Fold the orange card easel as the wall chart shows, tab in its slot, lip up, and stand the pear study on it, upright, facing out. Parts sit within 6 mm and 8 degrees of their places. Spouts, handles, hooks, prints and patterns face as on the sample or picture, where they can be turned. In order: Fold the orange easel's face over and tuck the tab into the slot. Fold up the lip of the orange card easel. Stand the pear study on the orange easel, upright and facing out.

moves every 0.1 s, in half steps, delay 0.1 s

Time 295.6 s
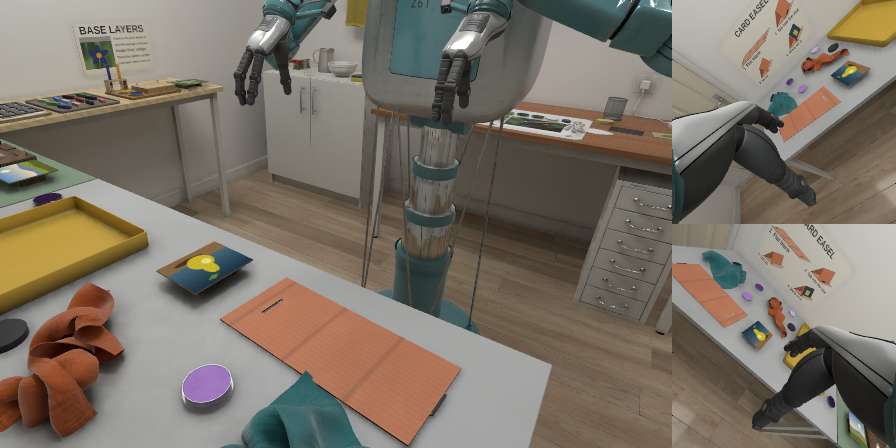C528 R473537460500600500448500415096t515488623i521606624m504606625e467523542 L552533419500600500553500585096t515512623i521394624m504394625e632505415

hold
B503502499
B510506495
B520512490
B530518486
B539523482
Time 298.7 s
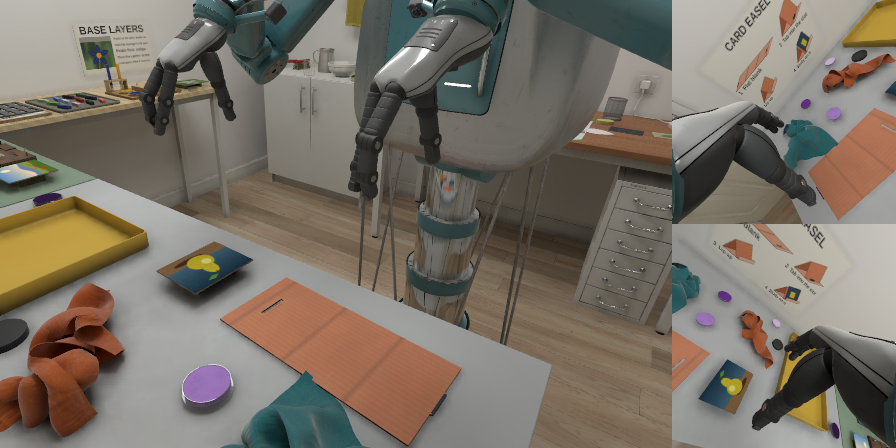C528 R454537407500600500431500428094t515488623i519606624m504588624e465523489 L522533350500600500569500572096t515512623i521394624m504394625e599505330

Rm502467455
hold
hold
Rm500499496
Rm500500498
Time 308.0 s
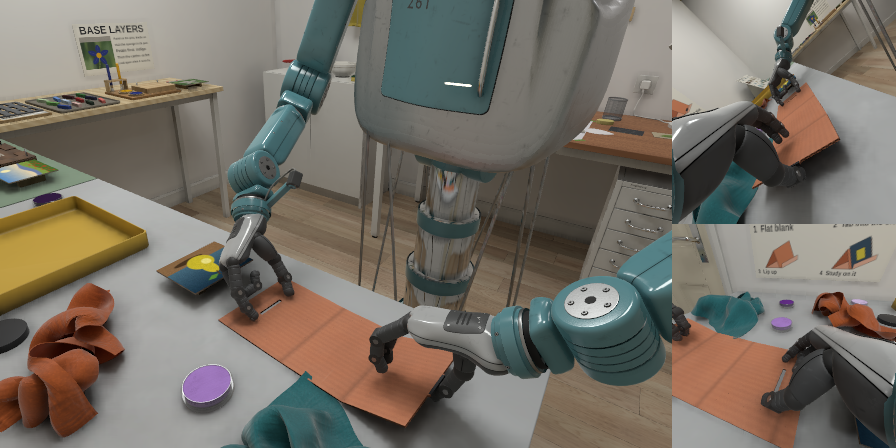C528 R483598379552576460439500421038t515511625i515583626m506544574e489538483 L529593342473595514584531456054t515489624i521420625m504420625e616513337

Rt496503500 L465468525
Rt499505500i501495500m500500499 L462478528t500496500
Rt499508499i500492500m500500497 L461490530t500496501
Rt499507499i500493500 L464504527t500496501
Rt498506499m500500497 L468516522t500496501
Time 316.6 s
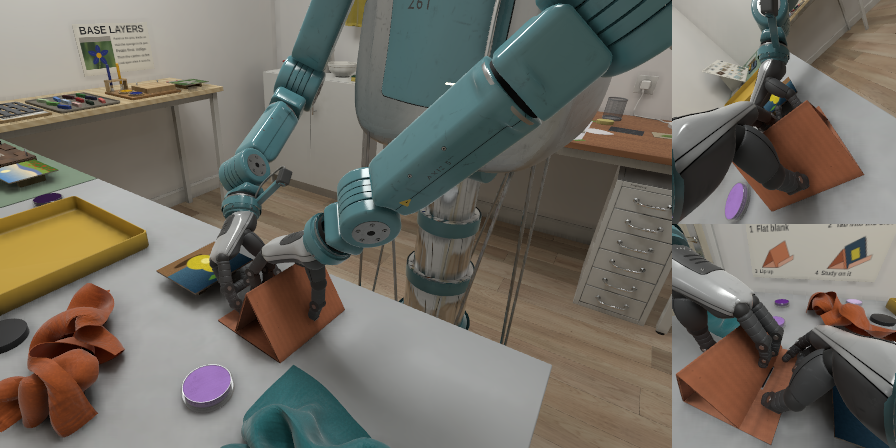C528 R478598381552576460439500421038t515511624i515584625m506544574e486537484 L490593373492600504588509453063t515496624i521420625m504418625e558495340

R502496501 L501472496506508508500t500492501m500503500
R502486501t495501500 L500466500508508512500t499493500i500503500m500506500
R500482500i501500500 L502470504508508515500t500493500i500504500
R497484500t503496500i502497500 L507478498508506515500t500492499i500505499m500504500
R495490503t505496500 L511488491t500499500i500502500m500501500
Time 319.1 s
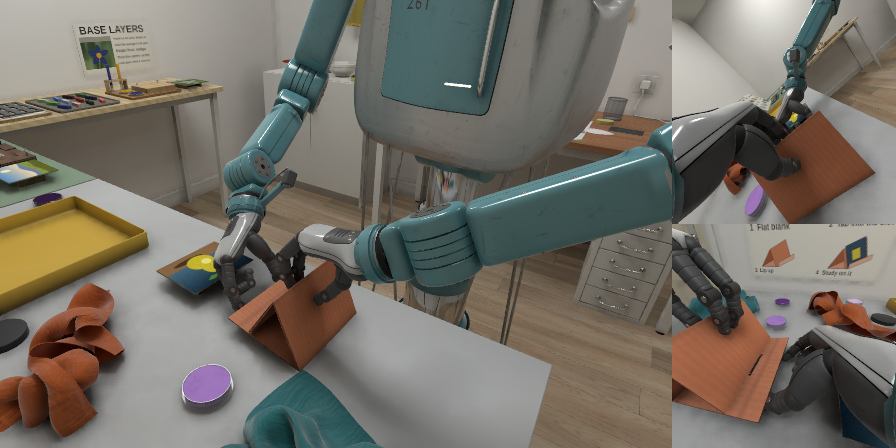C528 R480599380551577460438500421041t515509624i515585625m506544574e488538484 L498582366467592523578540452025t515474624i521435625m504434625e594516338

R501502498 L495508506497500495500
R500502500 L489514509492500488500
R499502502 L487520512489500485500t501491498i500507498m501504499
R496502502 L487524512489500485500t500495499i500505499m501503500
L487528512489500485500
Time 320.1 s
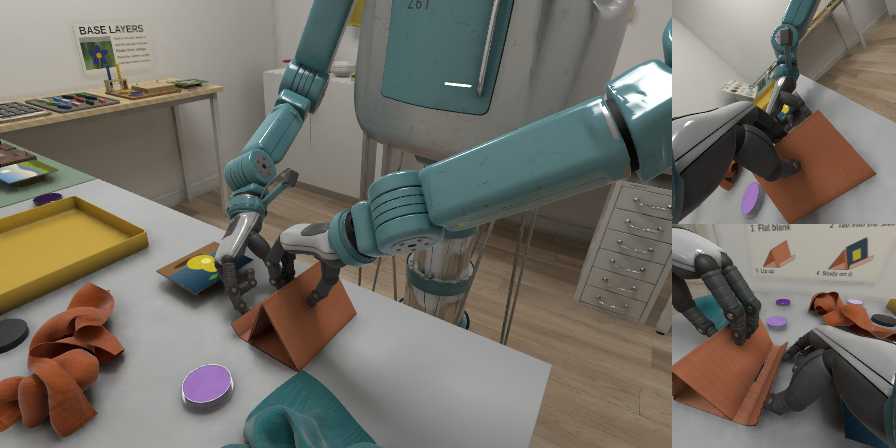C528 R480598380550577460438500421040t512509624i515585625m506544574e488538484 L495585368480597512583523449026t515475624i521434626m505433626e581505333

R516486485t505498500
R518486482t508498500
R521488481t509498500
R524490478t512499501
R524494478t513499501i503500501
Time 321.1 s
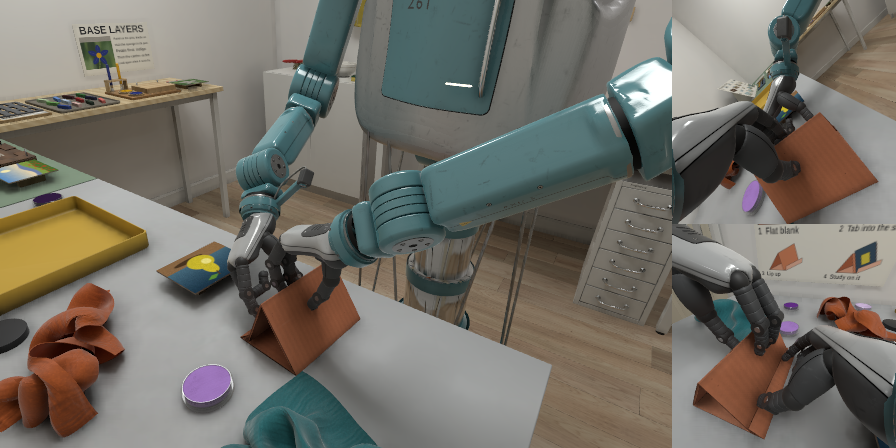C528 R487596375551577460438500421042t518507625i516584626m506544574e493540481 L495585367481597511583522449027t513477624i521436625m505434626e581505333

Rt498514499i500488499
Rt498512499i500491499m500500497
R503508497t499505500i500499500m500500497
R498510496500500500500t499501500i500505500m500500497
R495510496t499498500i500506500m500500497
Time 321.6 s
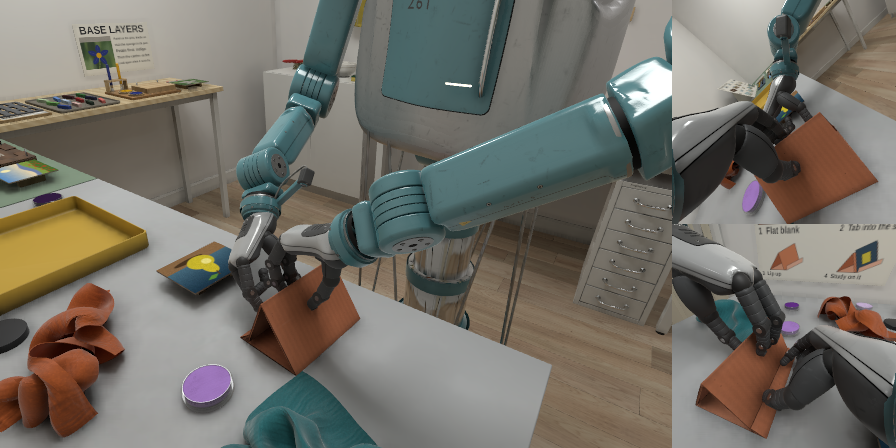C528 R487596375551576460438500421031t516514624i516575625m506544569e493540480 L495585367481597511583522449027t513477624i521436625m505434626e580505333

R498514496t499498500i500506500
R501516498t498498500i499505500m500500501
R503516500
Ri499504500m500500503
Rt497499500
Rm500500502
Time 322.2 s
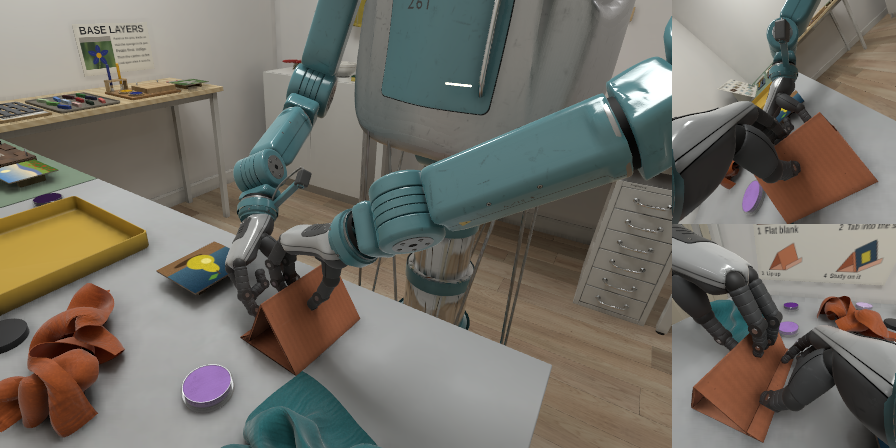C528 R486596375551576460438500421036t518511624i515581625m506544571e493539480 L495585367481597511583522449027t513477624i521436625m505434626e580505333

Rm500500502
hold
Rt497499500
Rm500500501
hold
hold
hold
Ri500503501
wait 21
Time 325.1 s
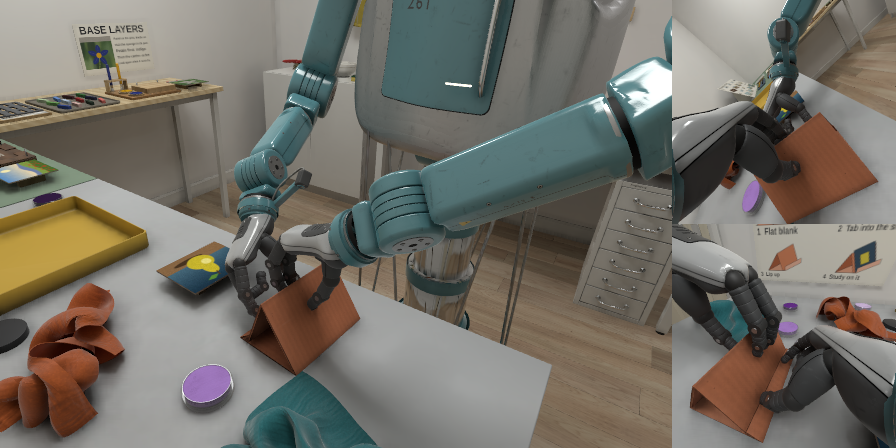C528 R486596375550576460438500422037t518510624i516581626m506544573e493539480 L495585367481597511583522449027t513477624i521436625m505434626e581505333

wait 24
R502502501 L501516508
R498488506 L501514508t502494499i500503499m500502499
R485478511t499499500m500500502 L501506508t501498500i500501500m500501500
R476472519502498501500i500503499 L501498508t500501500i500499500m500499500e495492496
R469456526506498508500t500499500m500500501 L499486507t500502500i500499500m500499500e494480492
R469438534513500516500i500501500 L502470504t500503500i500498500m500498500e496468486
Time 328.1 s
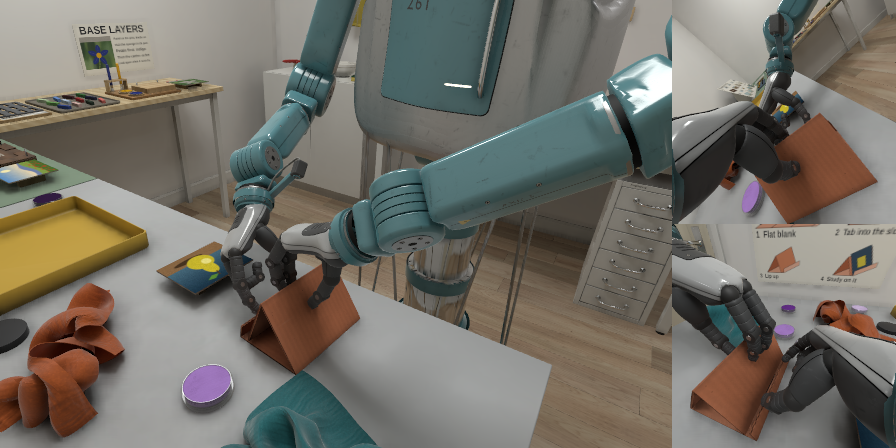C528 R482591378550577461439500421040t515510624i515585625m506544574e491539485 L495585368481597512583522448028t513477624i521435626m505433626e579502332

R467426538516500521500 L518454494t500504500i500495500m500496500
R466424539517500520500 L537450484t501505501i500490500m500492500
R470434532514500517500 L563462473t502503501
R476450524511500515500 L585476468t502501500
R490472512506500508500 L595486466
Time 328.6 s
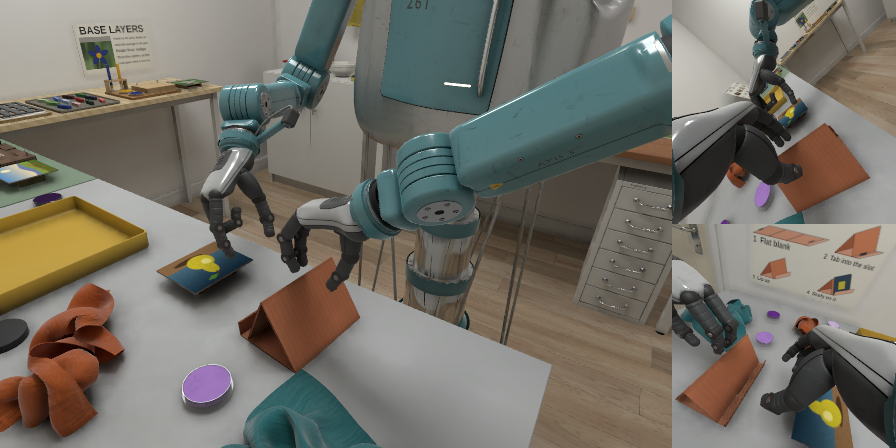C528 R473573388536589472438500421040t516509624i515585626m506544574e487536492 L505574364481597512583523449042t514483625i521426625m505426626e591491324

R497490503503500503500 L591492465
L576496470
L558496479
R500502500 L530498489e531492500
L511500496e504494498
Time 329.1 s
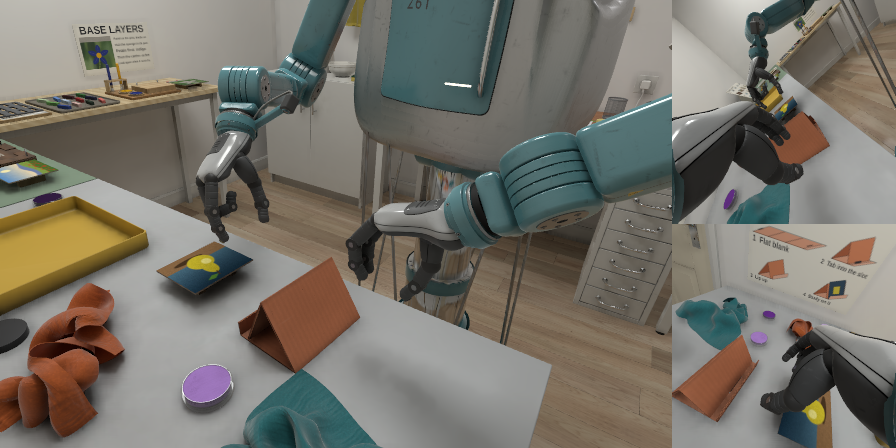C528 R473571389533591474438500421040t516509624i515585626m506544574e486536492 L525572357480597512583523449042t514482624i521425625m505425626e611491324

Le498498499
hold
hold
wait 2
L499502502
hold
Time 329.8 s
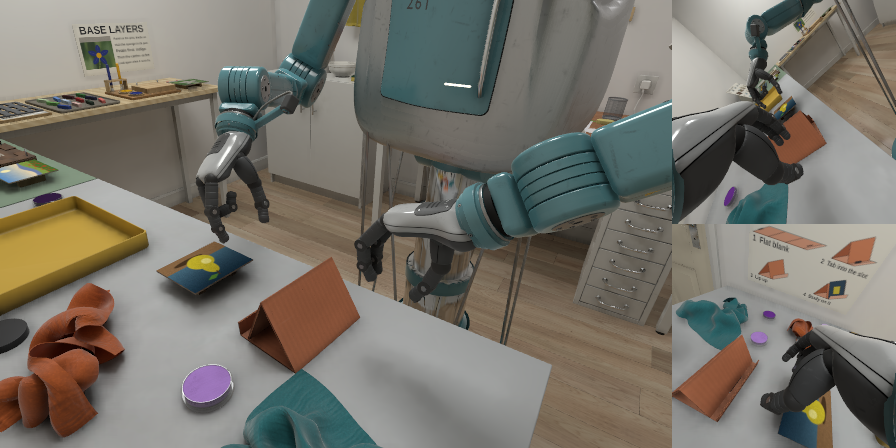C528 R473571389533591474438500421040t516509624i515585626m506544574e486536492 L526572357481597512583523448042t514482624i521425625m505425626e611491324

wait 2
Rt499499501i500501500m500500501
Rt499494501i501506501m499501510
Rt500489501i503514500m498513534
Rt500484499i505515499m498543547
Rt501489499i505514498m499557539
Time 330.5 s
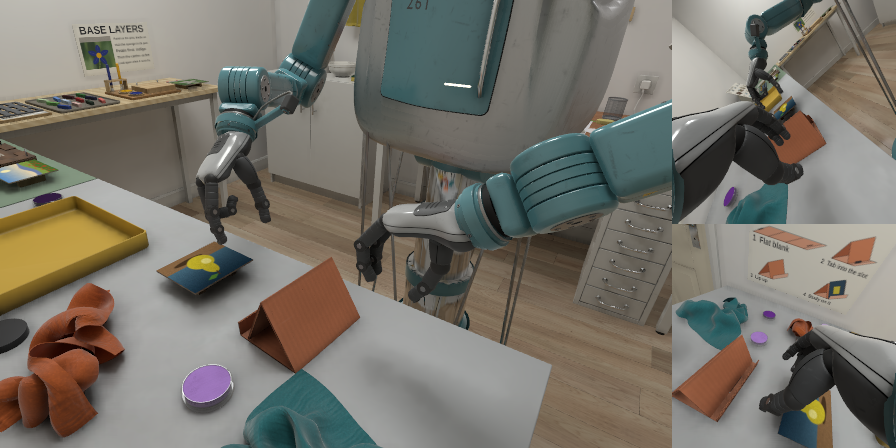C528 R473571389534591474438500421055t515501625i517595626m505548597e486536492 L525572357481597512583523448042t514482624i521425625m505425626e611491324

Rt500489498m500551518
Rm500522503
Rm500510499
Rm500504499
R498500499504492501500t500509501i500495501m500496499
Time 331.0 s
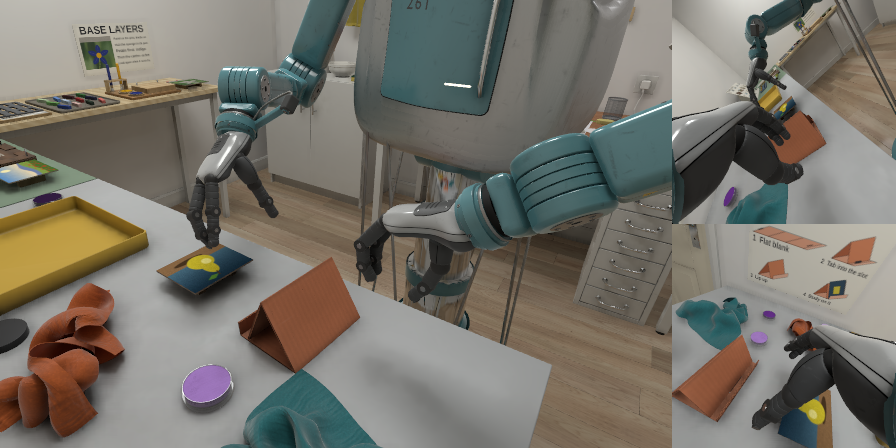C528 R473571389534591474438500421096t515488623i521606624m504604626e486536492 L525572357481597512583523448042t514482624i521425625m505425626e611491324

R496500499509480502500t500511501i500489501m500488500
R491498498512470505500t500514501i500488501m500488500
R491498498513468506500t500513500i500488500m500487500
R493496499515468505500t500512500i500489500m500488500
R494496498515466505500t500513500i500489500m500488500
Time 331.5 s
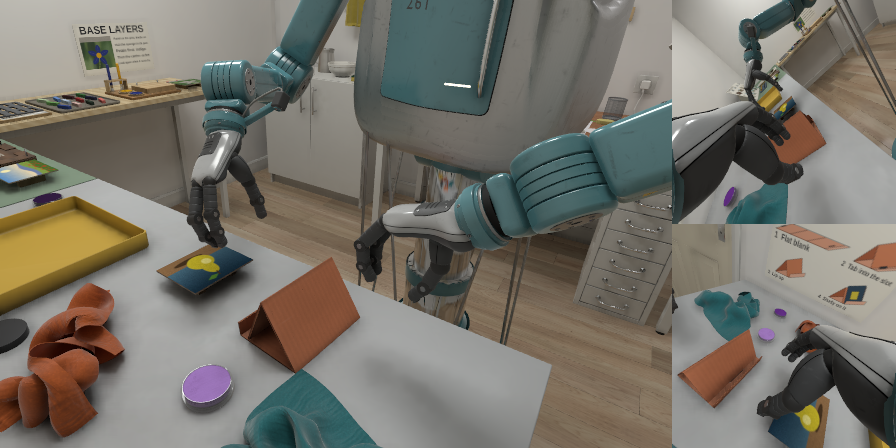C528 R471571389534593490456506410071t515504624i521591626m504590625e476531486 L525572357481597512583523448042t514482624i521425625m505425626e611491324

R491496498515466505500t500513500i500488500m500488500
R493498499515468505500t500512500i500488500m500488500
R494498498513468503500t500510500i500488500m500490500
R495498496513468503500t500502500i500495500m500495500
R494498498513468506500t500502500i500496500m500497500
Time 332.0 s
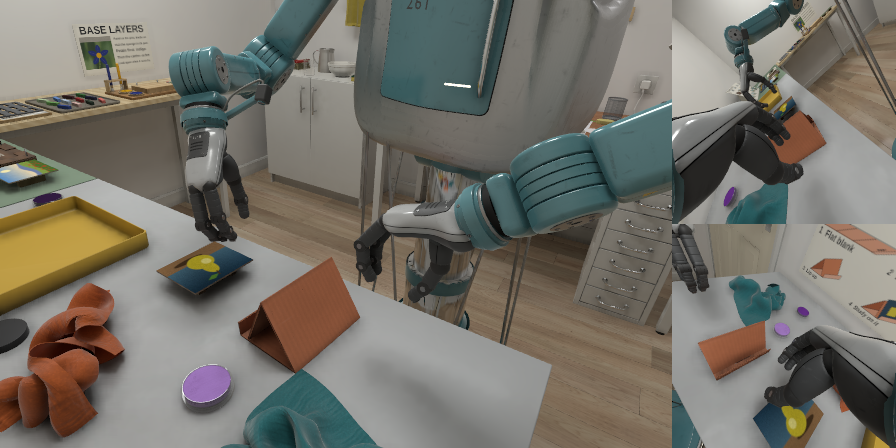C528 R469570389530595512485517403036t515521624i521572626m504572625e467526477 L525572357481597512583523448042t514482624i521425625m505425626e611491324

R494498498513468506500t500500499m500499500
R496498499515468505500t500505499i500495499m500498499
R496498499515466505500t499500500i500499500m500499500
R496498499513466506500t500504500i500497500m500498500
R496498499511468509500t500500501i500501501m500500501
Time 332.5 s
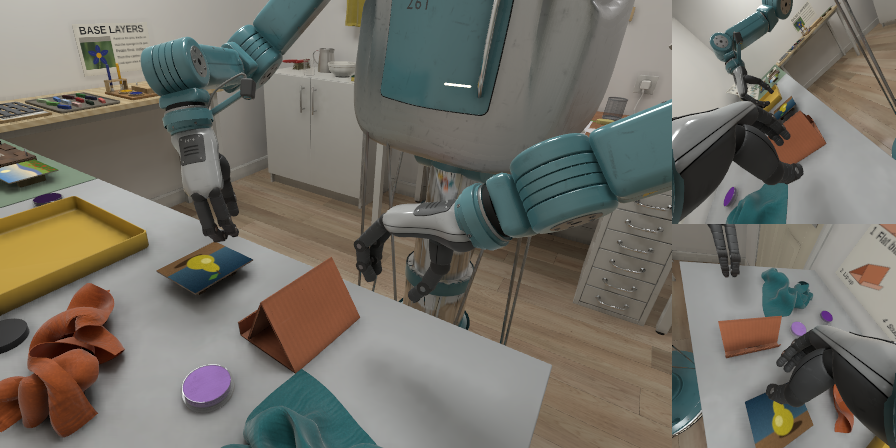C528 R467570390519593531513529405031t515523624i521569625m504570625e463521467 L525572357481597512583523448042t514482624i521425625m505425626e611491324

R496498499508468512500i500501500
R497498500505468512500m500501500
R497498500505468512500
R497498500507468514500
R497498500507468514500
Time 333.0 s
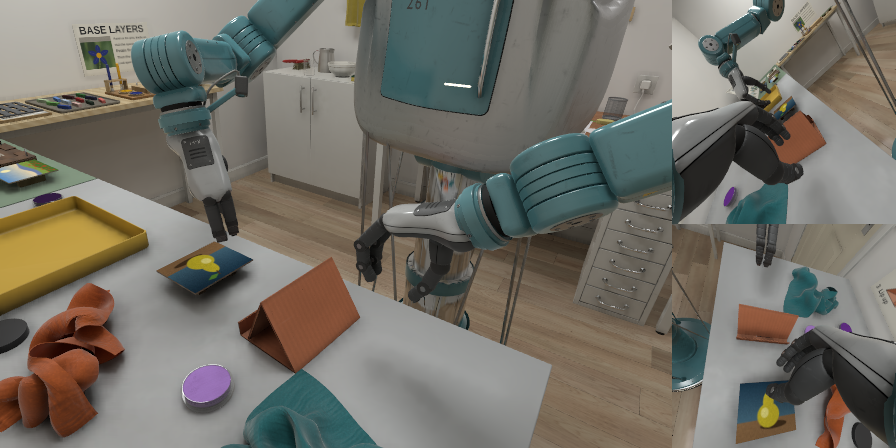C528 R466569390498592540537538415031t515524625i521570625m504570625e462517460 L525572357481597512583523448042t514482624i521425625m505425626e611491324

R496498502507468514500
R497498500505468512500
R499500502505468512500
R499502502507468514500
R499502502507468514500
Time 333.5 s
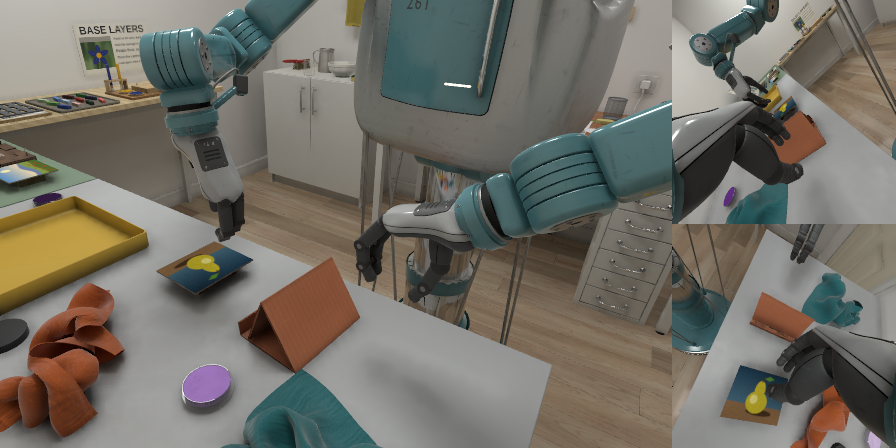C528 R464569390477588541553547429031t515524625i521570625m504570625e461515456 L525572357481597512583523448042t514482624i521425625m505425626e611491324

R499504502507468514500
R500506503505466512500
R500520500507472514500
R501542498510480516500
R503558497510490516500
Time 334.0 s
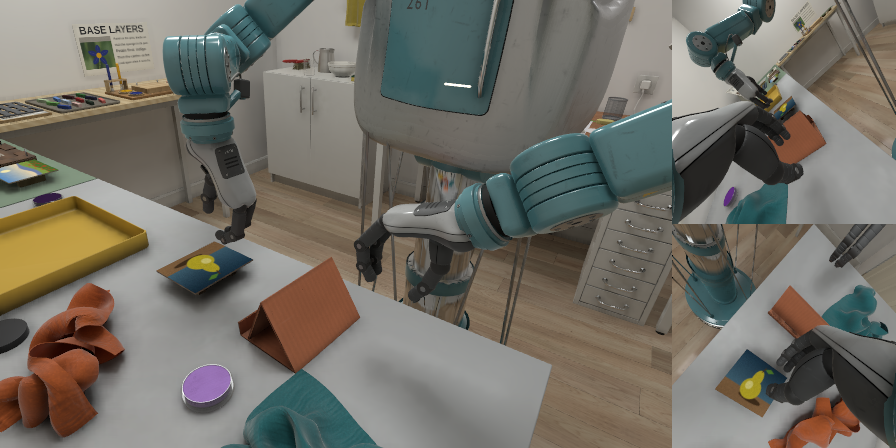C528 R463571390455582536564558450031t515524625i521570625m504570625e462514453 L525572357481597512583523448042t514482624i521425625m505425626e611491324

R505562497508496512500
R504546498506498508500
R501522498502500504500
hold
hold
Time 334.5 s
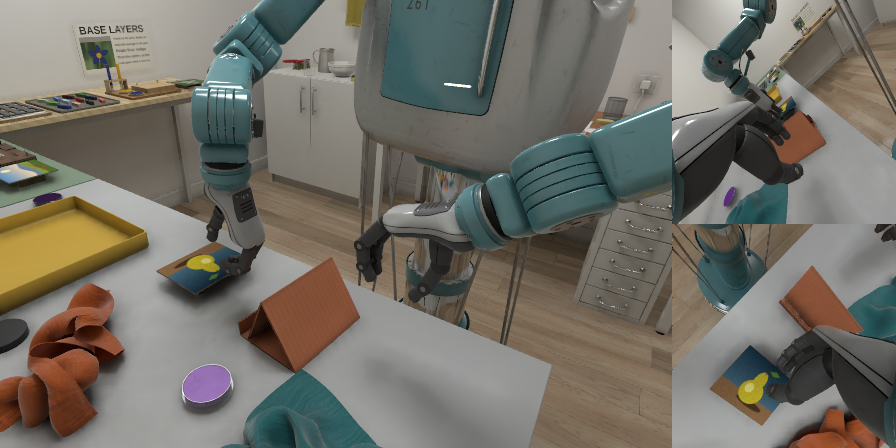C528 R463583390445574539560567457031t515524625i521570625m504570625e467517448 L525572357481597512583523448042t514482624i521425625m505425626e611491324

hold
R501520498
R504538498
R504546498
R501542498
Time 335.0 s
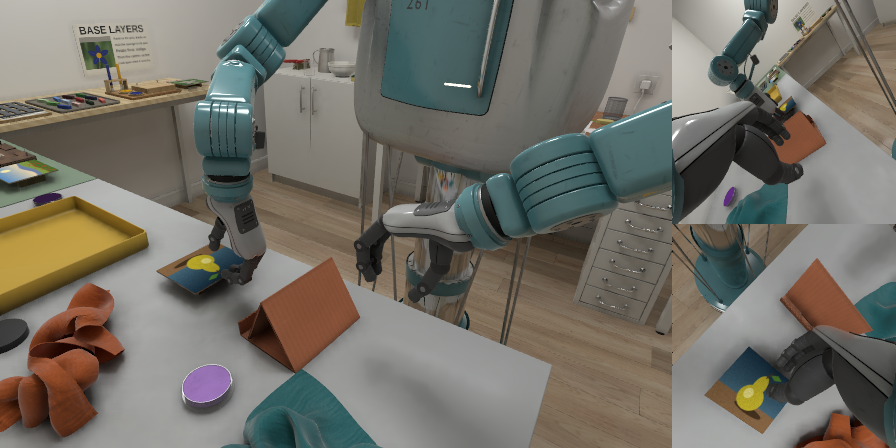C528 R464589390445574539560567457031t515524625i521570625m504570625e470518447 L525572357481597512583523448042t514482624i521425625m505425626e611491324

R496536502
R492528506
R485518511
R480510514
R476504516
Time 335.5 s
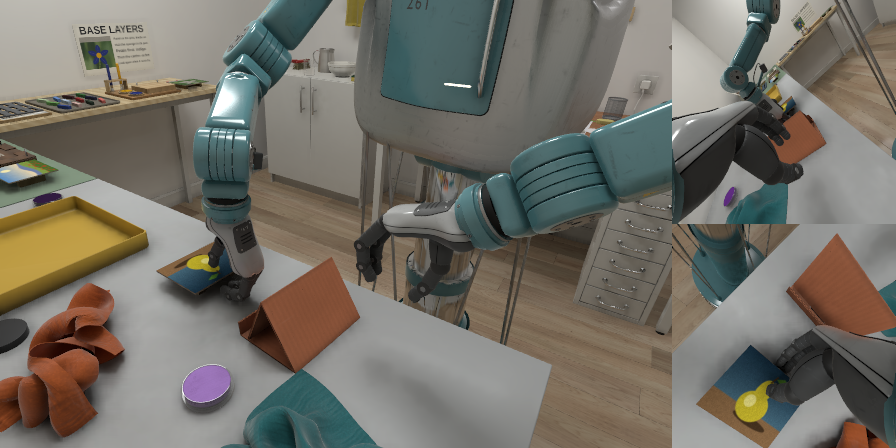C528 R461595391445574539560567456031t515524625i521570625m504569625e471520447 L525572357481597512583523448042t514482624i521425625m505425626e611491324

R476502519t500504500i500497500m500498501
R483502514t500506500i500495500m500496501
R493500505t500506500i500495500m500496500
R501498498t500506500i500495500m500495500
R503494497t500505500i500495500m500494500
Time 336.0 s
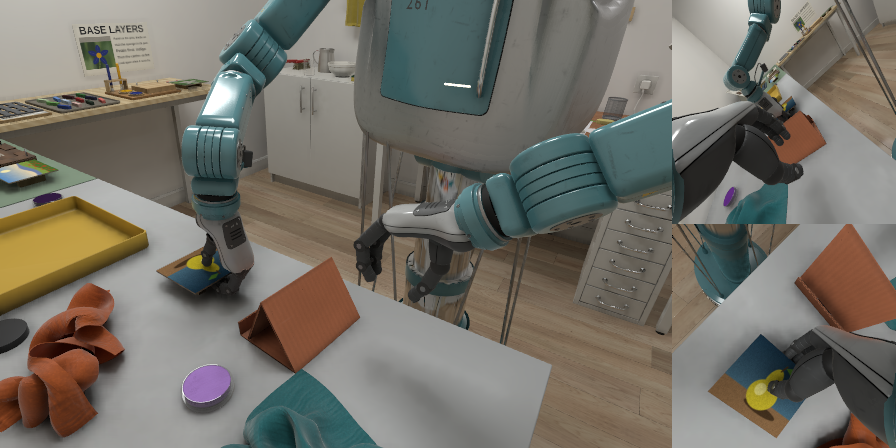C528 R458595394446574539560567457021t515529625i521565625m504565625e469519450 L525572357481597512583523448042t514482624i521425625m505425626e611491324

R503494497t500505500i500495500
R503494497t500500499m500495500
R504494498i500501500m500494500
R504494498i500501500m500494500
R501496498m500494500
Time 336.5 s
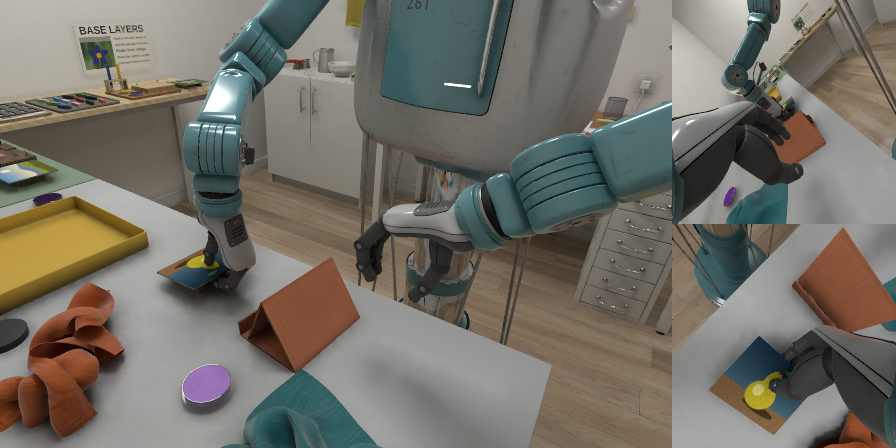C528 R459594393445574539560567457012t515531624i521562626m504555626e469519449 L525572357481597512583523448042t514482624i521425625m505425626e611491324

R501496498t500501500i500498499m500499499
R501496498t500505499i500495499m500499499
Rt500504501i500495500m500497500
R500498500
R500496500t500498501i500496501m500501500
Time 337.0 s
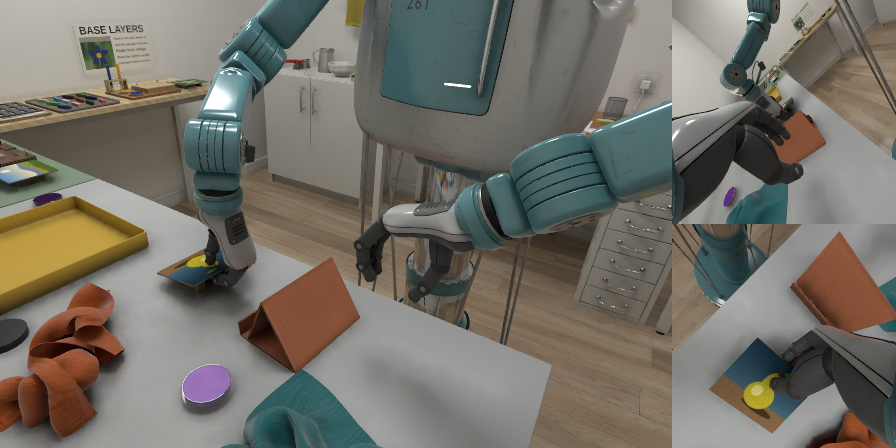C528 R459593393445574539560567457006t515534625i521557625m504552626e469519449 L525572357481597512583523448042t514482624i521425625m505425626e611491324

R499494502i500495500m500501499
R499492502i500494499
R497488503t500508498i500498498m500497499
R496486502t501512497i500497498m500495499
R496484502t501514496i500496498m500494498
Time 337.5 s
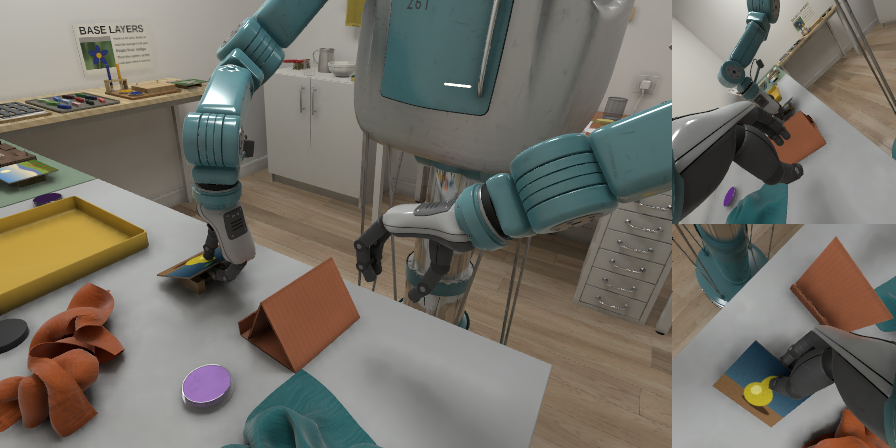C528 R459591393445574539560567457003t515534624i521552625m504552625e468519450 L525572357481597512583523448042t514482624i521425625m505425626e611491324

R497482503t501510497
R496482505i499495498
R492482506
R489472506498500496500
R488460508494500489500
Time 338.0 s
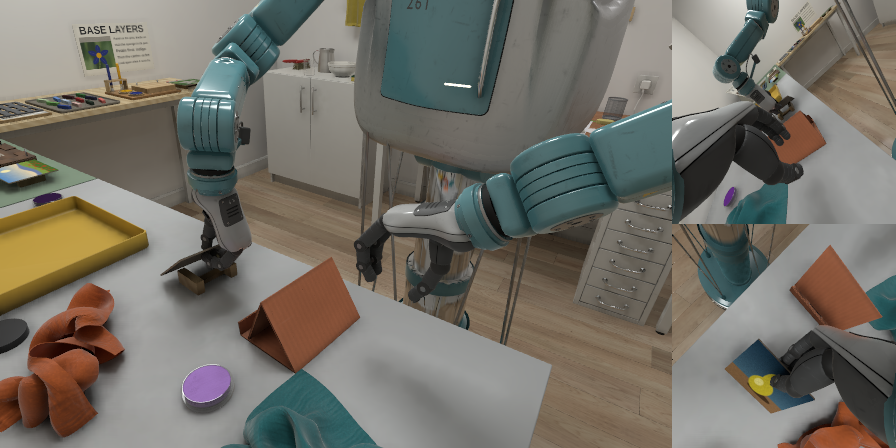C528 R457586394446575539561567457000t516537624i520551624m504550625e465517452 L525572357481597512583523448042t514482624i521425625m505425626e611491324

R485450508489500485500
R487444510489500482500
R488436508486500480500e467476538
R489436506486500480500
R493458505490500487500
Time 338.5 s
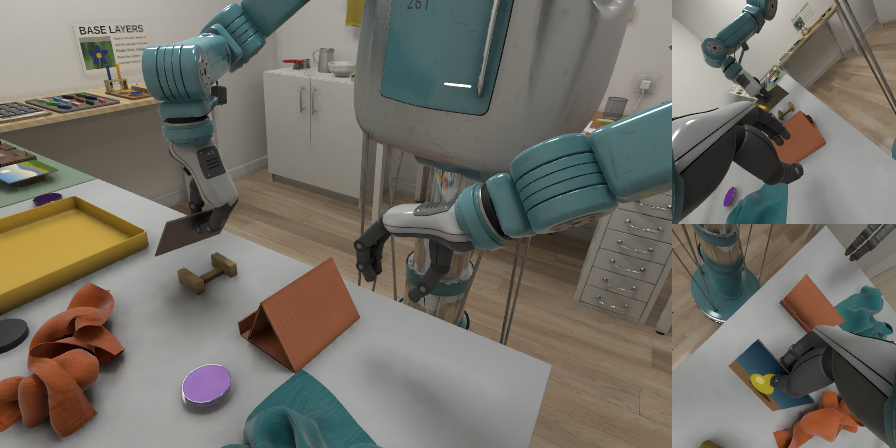C528 R454570396459587528571550449000t516537624i520551624m504550624e457512462 L525572357481597512583523448042t514482624i521425625m505425626e611491324

hold
hold
hold
hold
R527488484494498489500
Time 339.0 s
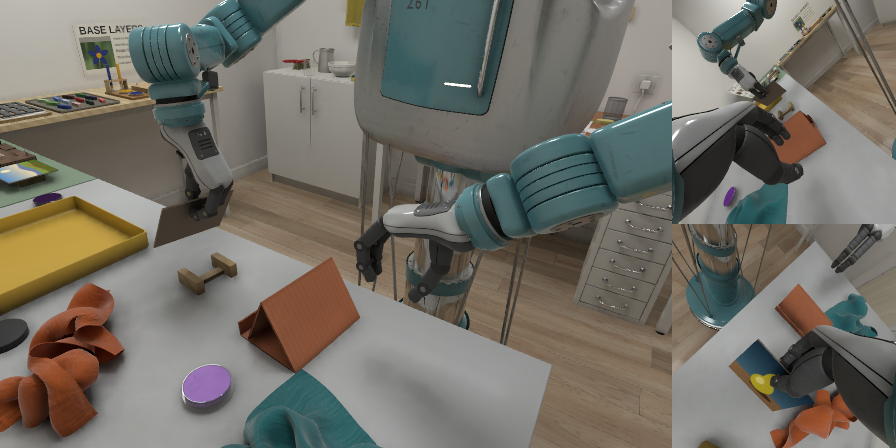C528 R454568396461588527572547449000t516537624i520551624m504550624e456511463 L525572357481597512583523448042t514482624i521425625m505425626e611491324

R554474468484496479500t499509497
R571474458478496473500
R574482453478496470500
R579488451478494470500
R577494453478494470500
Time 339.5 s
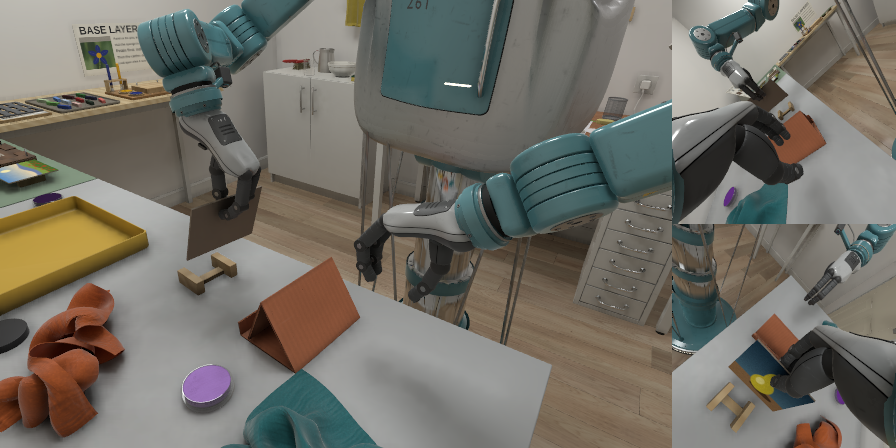C528 R470564386480597512581523446000t515537624i520551624m504550624e458514462 L525572357481597512583523448042t514482624i521425625m505425626e611491324

R572504456478496470500
R564516460479496472500
R545534472486496483500
R524546484
R510534495500500500500
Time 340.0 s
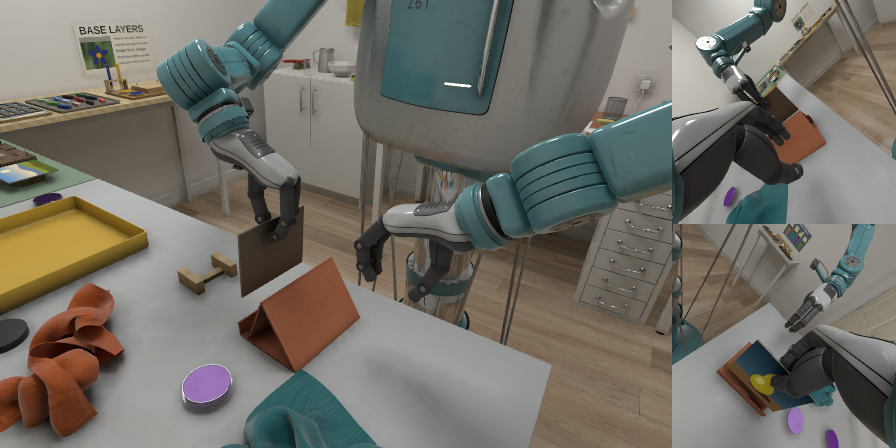C528 R487568376501600495585497448000t515537624i520551624m504550625e466521459 L525572357481597512583523448042t514482624i521425625m505425626e611491324

R501514498
hold
R500500500
R500502500
R501516498498500499500
R501530498497502497500
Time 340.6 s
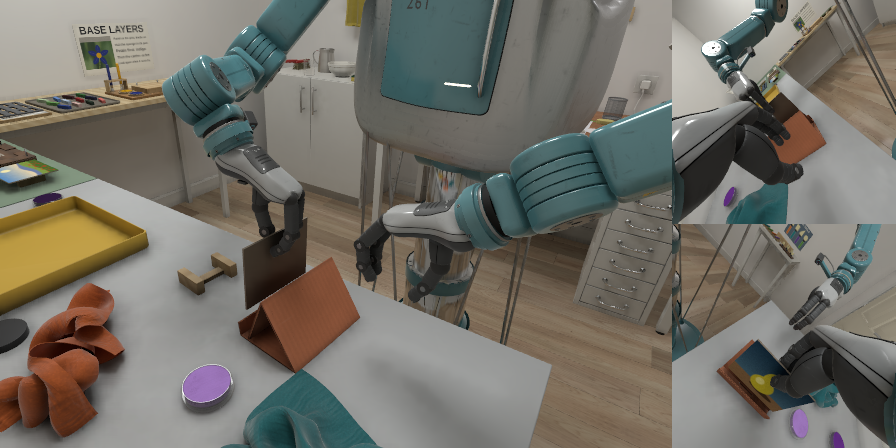C528 R487571375501600496585497447000t515537624i520551624m504550624e468522458 L525572357481597512583523448042t514482624i521425625m505425626e611491324

R501534498
R501532498
R501526498
R500522500
R500516500
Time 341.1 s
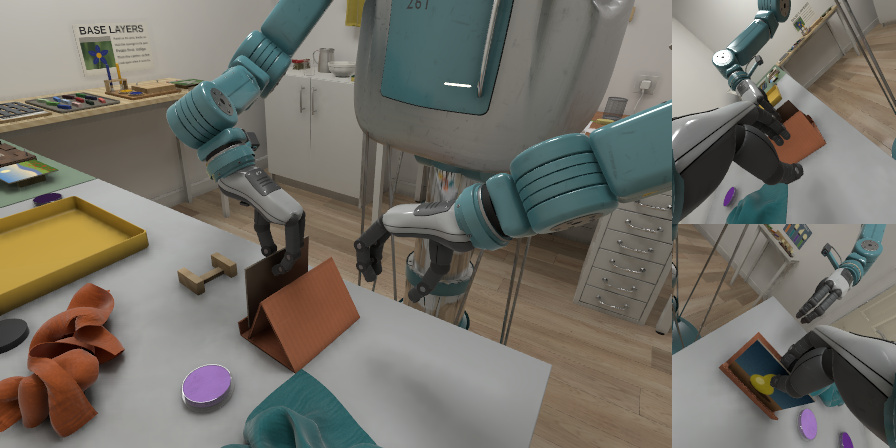C528 R488580375502600494585495447000t515537624i520551624m504550625e471524457 L525572357481597512583523448042t514482624i521425625m505425626e611491324

R500510500
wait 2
Rt499507498i500498499m500498499
Rt500502500i500499500m500499500
Rt500499500i500501500m500501500
Rt500499500i500501500
Rt500498500i500502500m500502500
Rt500498500i500503500m500503500
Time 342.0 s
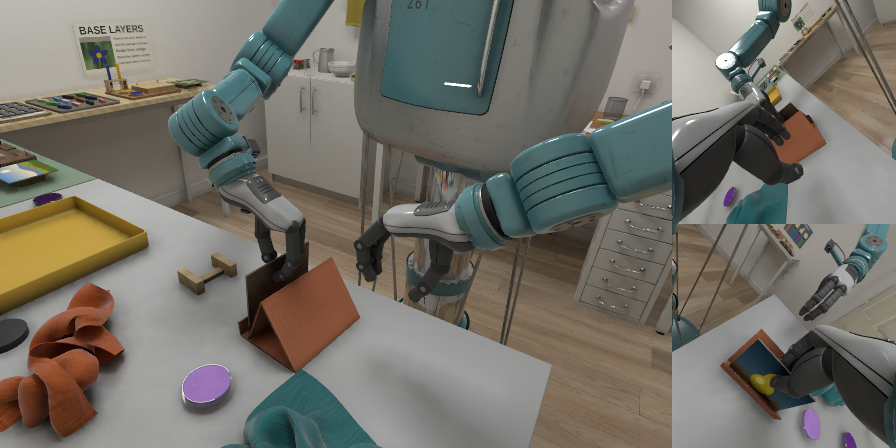C528 R488582375502600494585495447002t515535624i520553624m504551625e471525457 L525572357481597512583523448042t514482624i521425625m505425626e611491324

Rt500496500i500503500m500504500
Rt500498500i500504500m500507500
Rt501500500i500504501m500507501
Rt500501500i500504501
hold
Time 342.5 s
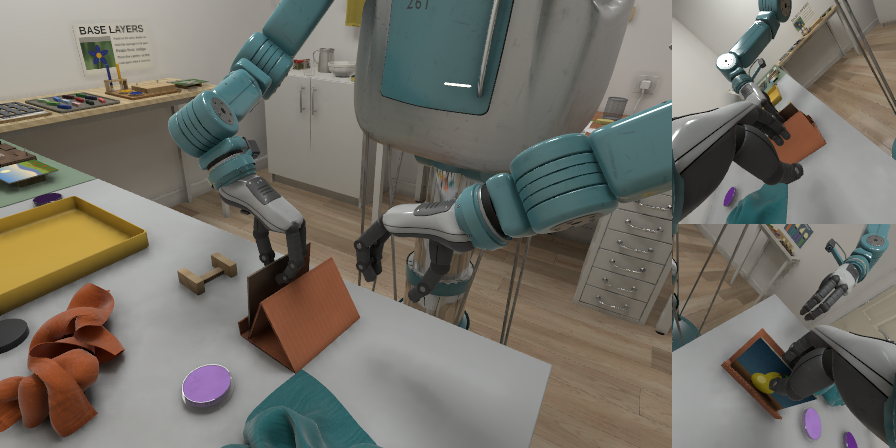C528 R488582375502600494585495447011t515533624i520558625m504559625e471525457 L525572357481597512583523448042t514482624i521425625m505425626e611491324

hold
Rt500498500i501503500m500503500
R497496500t500497500i501504500m500504500
R497492500
R504484495
